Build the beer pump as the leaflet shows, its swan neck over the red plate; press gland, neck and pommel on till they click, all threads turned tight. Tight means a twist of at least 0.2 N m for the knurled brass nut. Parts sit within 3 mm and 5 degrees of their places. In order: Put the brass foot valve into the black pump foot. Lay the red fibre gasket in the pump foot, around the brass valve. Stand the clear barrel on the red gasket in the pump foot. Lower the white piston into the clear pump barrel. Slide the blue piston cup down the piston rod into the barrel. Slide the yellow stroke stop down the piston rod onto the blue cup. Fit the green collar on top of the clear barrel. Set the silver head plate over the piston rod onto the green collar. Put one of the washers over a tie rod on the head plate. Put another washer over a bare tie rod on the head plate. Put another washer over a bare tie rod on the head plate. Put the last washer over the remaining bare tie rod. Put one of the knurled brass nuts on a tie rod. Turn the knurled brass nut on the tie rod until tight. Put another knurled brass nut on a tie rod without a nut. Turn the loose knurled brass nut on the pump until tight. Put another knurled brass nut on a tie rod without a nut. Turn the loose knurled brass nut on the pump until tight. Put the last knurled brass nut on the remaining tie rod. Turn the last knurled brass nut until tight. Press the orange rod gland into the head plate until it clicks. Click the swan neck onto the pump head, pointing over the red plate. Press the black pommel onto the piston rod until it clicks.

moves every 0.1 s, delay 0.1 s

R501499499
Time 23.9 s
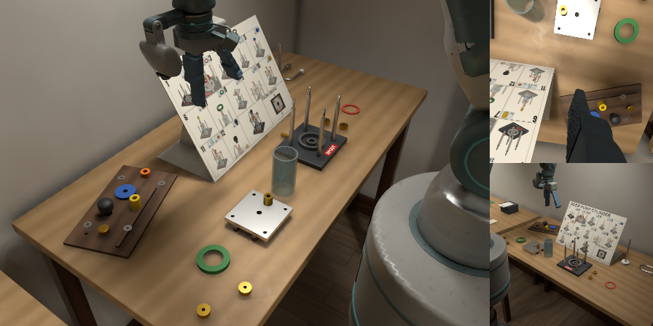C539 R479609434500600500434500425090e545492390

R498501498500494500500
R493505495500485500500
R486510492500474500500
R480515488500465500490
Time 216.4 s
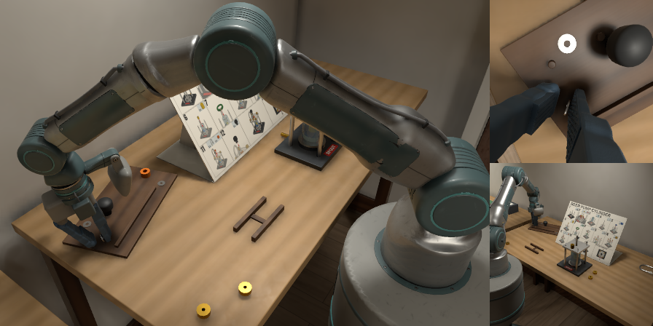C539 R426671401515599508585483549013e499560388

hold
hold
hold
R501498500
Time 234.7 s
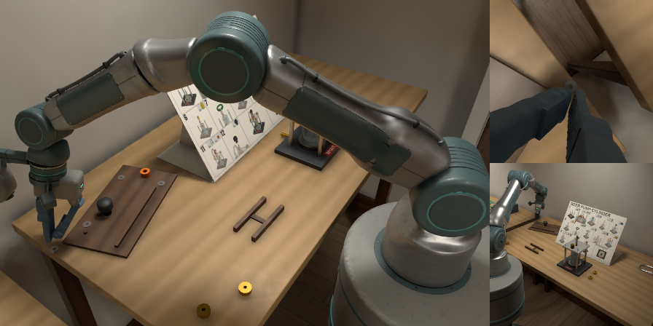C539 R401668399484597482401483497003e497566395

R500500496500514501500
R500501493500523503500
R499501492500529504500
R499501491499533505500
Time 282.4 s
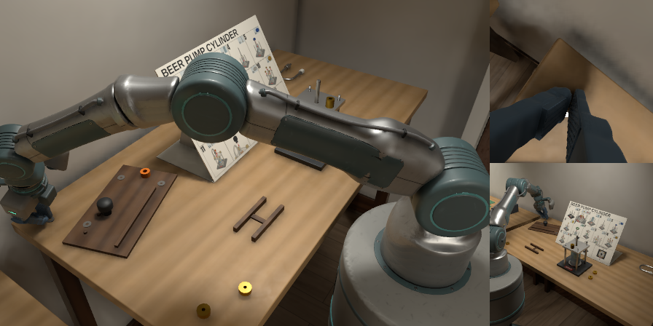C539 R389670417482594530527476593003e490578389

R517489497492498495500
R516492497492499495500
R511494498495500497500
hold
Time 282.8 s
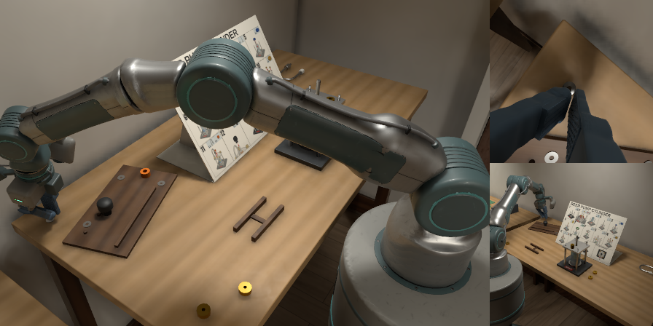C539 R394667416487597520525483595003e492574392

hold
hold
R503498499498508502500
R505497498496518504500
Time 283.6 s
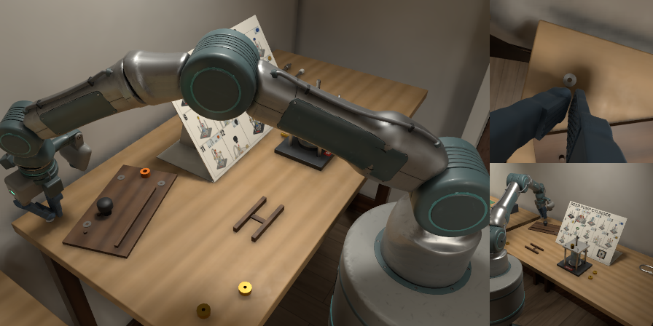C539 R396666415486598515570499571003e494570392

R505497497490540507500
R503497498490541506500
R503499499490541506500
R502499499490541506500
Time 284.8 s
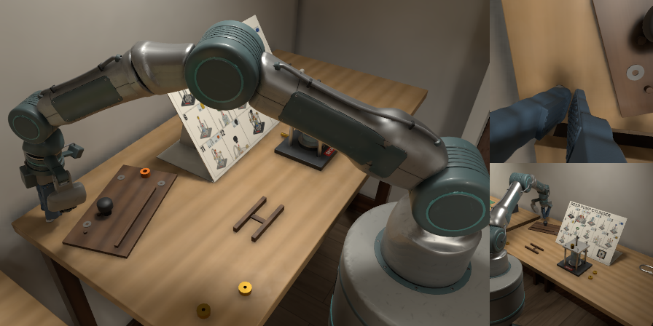C539 R394667415481598500550510414003e495571398

R493499505488540501500
R492499506488540500500
R491499507488540500500
R491500507489538500500
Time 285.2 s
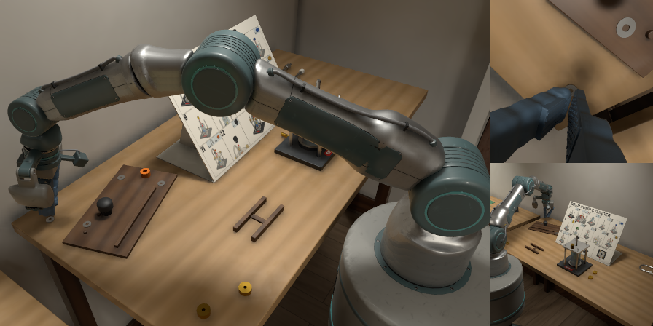C539 R391667417480598495501495400003e494575400

R492499506491531500500
R495499504493522499500
R498498502496512500500
R500499501
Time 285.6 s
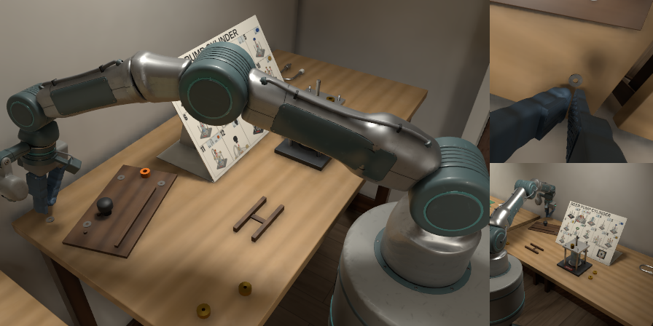C539 R387668419478597492460483410003e492581403

hold
hold
R503503499498499506500
R504507498496498511500
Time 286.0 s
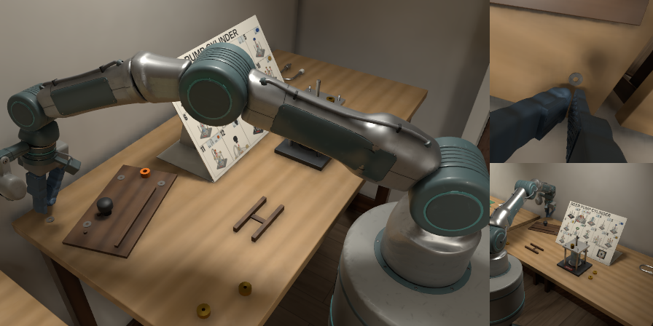C539 R387668419475596491461481410003e492579403

R505508500497499510500
R503507500498499506500
R502505500
R502501500500500501500
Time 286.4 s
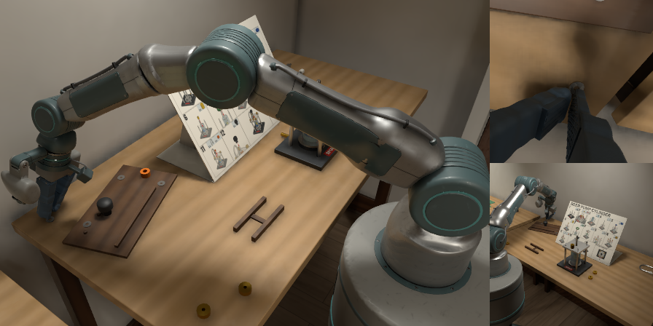C539 R388672419466593487465474410003e495574404

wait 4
R501498500
hold
hold
hold
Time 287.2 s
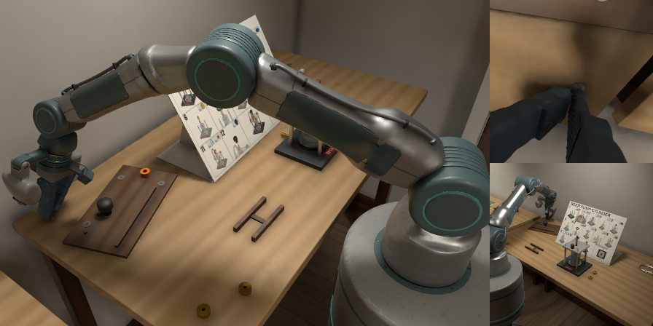C539 R388672419466593487464474410003e495574404

R501499499
R501500499
R501500500
R501501500
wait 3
R501501498
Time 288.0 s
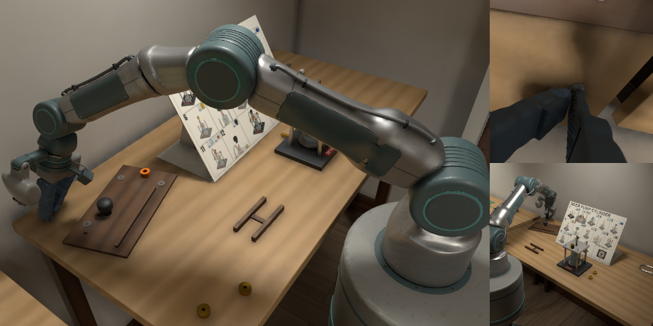C539 R388672419466593487464474410003e495574404

R500501496
R500501495
R500500495
R500501495
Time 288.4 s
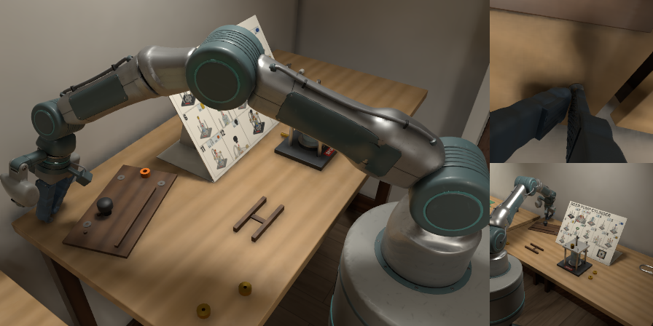C539 R388672418466593487464474410003e495574404

R500501495
R500501495
R500501495
R500500495
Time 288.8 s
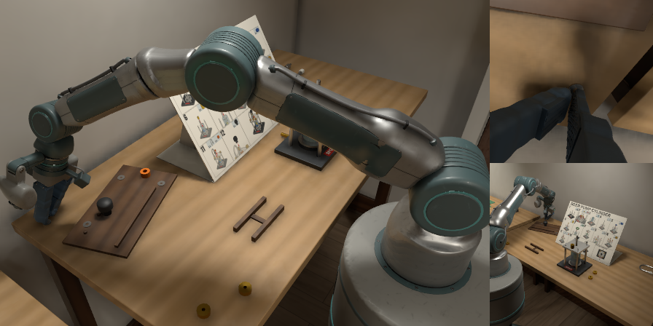C539 R387672416466593487464474410003e494574403

R500501495
R500501496
R501501497
hold
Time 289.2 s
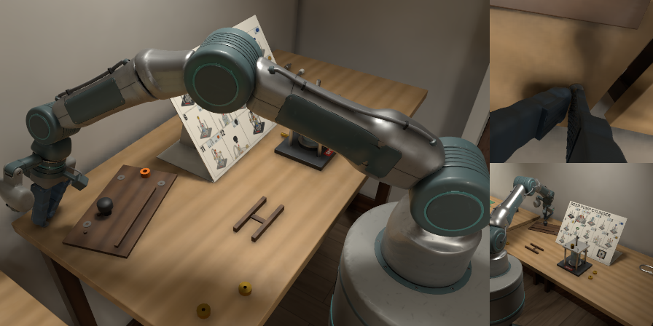C539 R386672414466593487464474410003e494575402

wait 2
R502496499
R501494499
R500491500501500497500
R500489501502501493500
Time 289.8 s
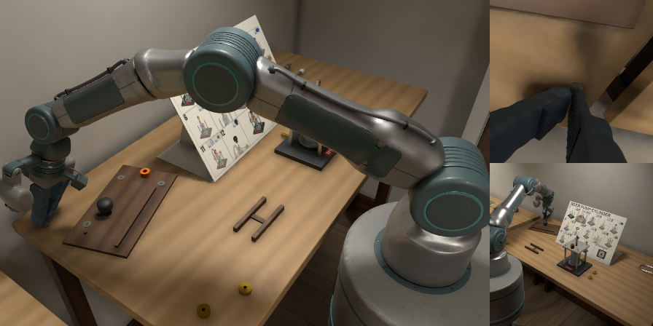C539 R386671414466593487464475410003e494575402

R499490501503501492500
R500491501503501492500
R501495500502501495500
hold
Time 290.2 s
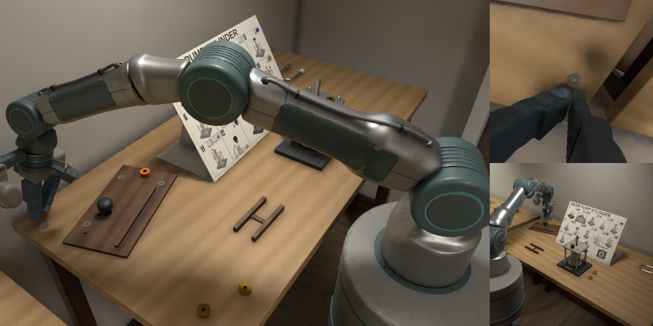C539 R386668414477597491460482410003e491581400

R502498500
hold
hold
hold
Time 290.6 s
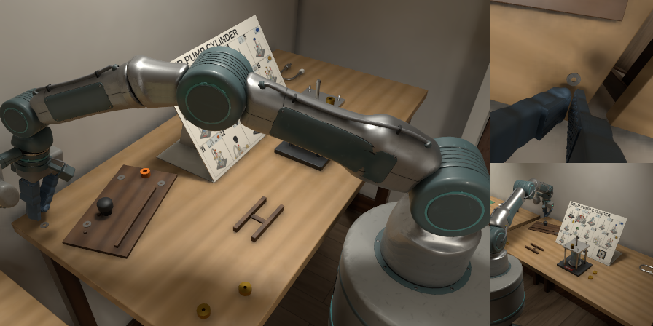C539 R386668414477597492460483410003e491581400

R504498498503491500500
R508497496506481501500
R511497494509471501500
R513497494511465501500
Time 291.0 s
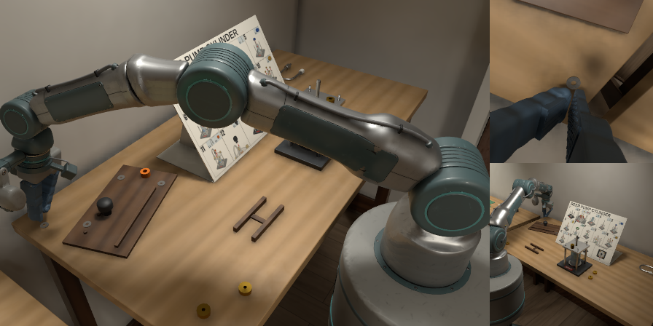C539 R388667413478597494483490402003e492578399

R512498493512461501500
R512498493512460500500
R511498494512460499500
R510498495512459499500
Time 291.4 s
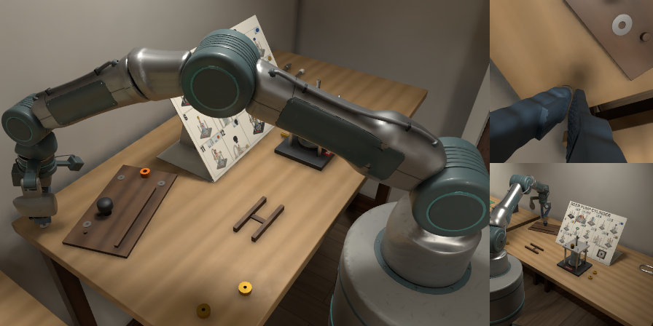C539 R392667410480598499539507408003e494572396

R508497496512459499500
R508497496512459498500
R507498497511460497500
R506498498511460496500
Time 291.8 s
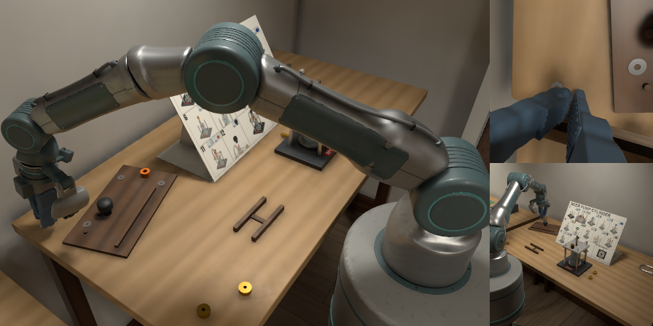C539 R395667409481598504584518449003e495569393

R505498499511459496500
R504498499511459496500
R502498500511459496500
R501498500510459495500
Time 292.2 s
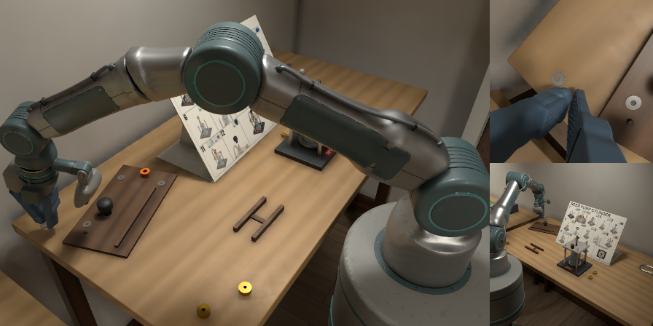C539 R396667409483598510598516508003e495568391

R501498501510460494500
R500498502510460494500
R499499502510460493500
R498499503510459493500
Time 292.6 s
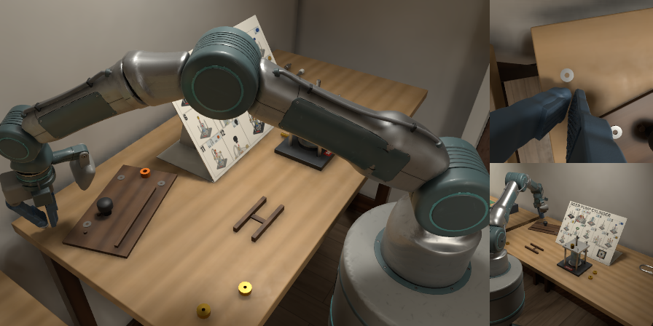C539 R395667409485598515578502563003e494570390

R497500504509460492500
R497500505509462492500
R497500504507469494500
R498499502505478495500
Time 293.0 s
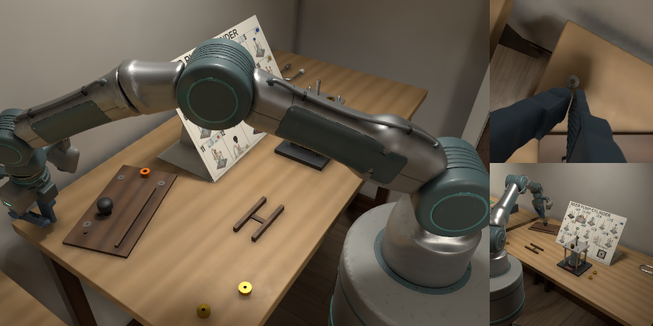C539 R393667411487597519534486593003e492574389

R500499501503488497500
R500499500
hold
hold
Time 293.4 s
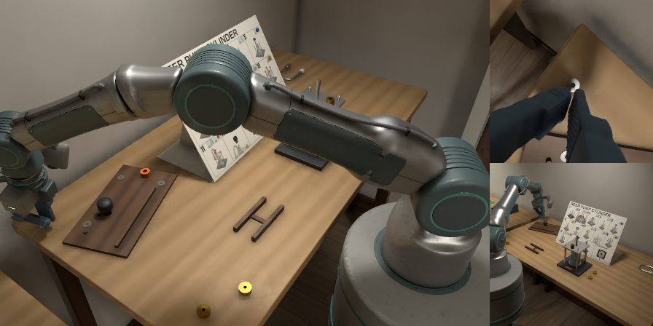C539 R393668411488597521524483596003e491576389

R495500502503501503500
R489503503506501505500
R486505503507501505500
R487505504507502505500
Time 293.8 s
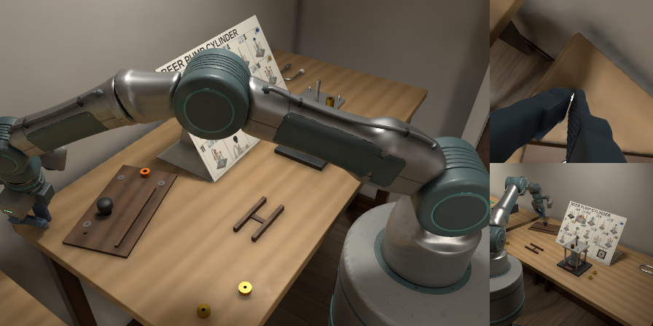C539 R389669412483595527526478594003e490578387

R491505503505501504500
R497505501
R500503500501500501500
hold
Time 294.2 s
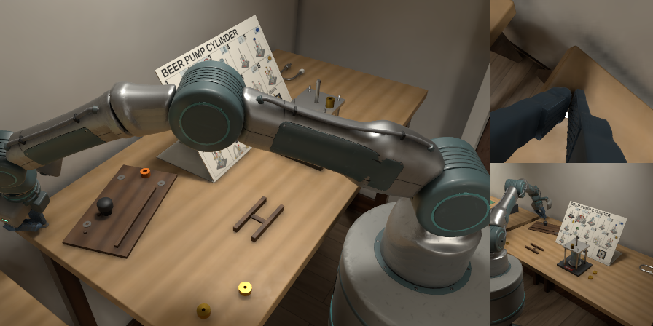C539 R386672413481593531528474593003e489581386

hold
R502498500
hold
R502499500
hold
R501500500
R501501500
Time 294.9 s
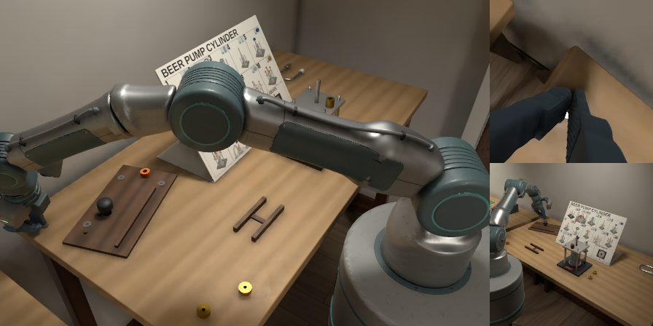C539 R386672413480593532528474593003e489581386

hold
R502500501
R502500502
R503501503
R503501504
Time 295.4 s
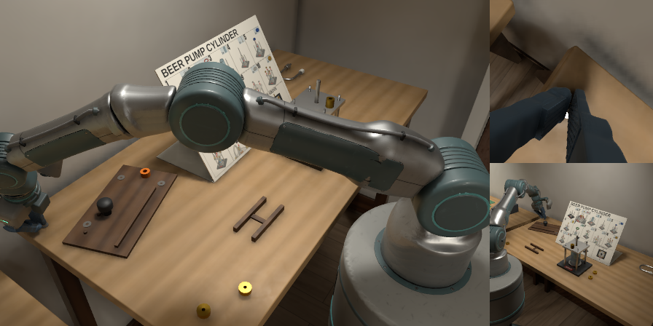C539 R386672413480593532528474593003e489581386

R504500505
R504500505
R504501505
R503501505
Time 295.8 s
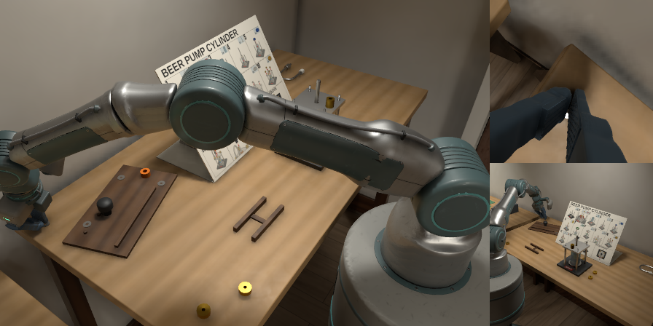C539 R386672414480593532528474593003e489581387

R503501505
R503501505
R504500505
R504501505
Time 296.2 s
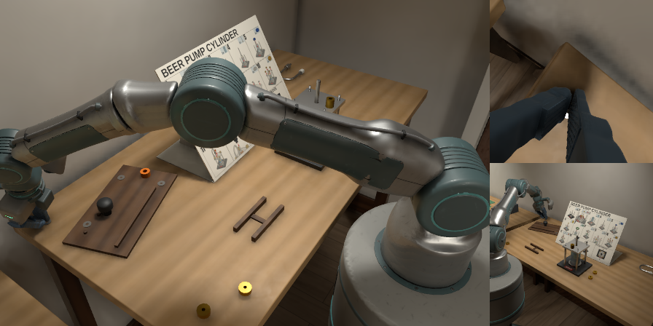C539 R387672416480593532528474593003e489580388

R504501504
R503501503
hold
hold
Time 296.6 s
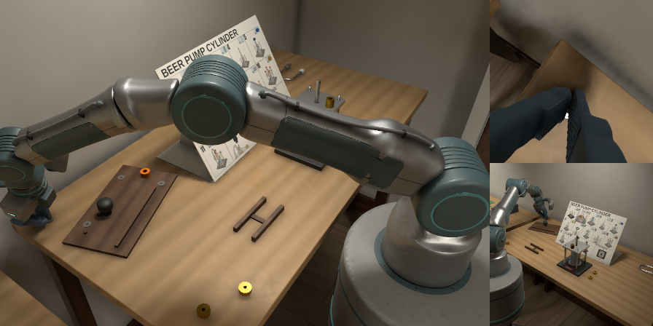C539 R387672417480593532528474593003e490580389

hold
R502496500
R503494501
R508491499497500498500
R514489498493499496500
